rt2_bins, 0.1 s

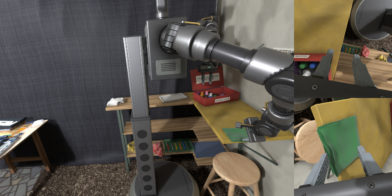R 421 -231 51, 5 73 -68, 5 68 73, 56. L 349 99 246, 0 0 -100, -100 3 0, 37. Base. Camera -72 -891 548, 0 93 -36, 100 -4 -8

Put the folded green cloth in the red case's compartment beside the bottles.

0 128 129 123 126 127 128 87 128 128 128 128 128 128 169 128 128 128
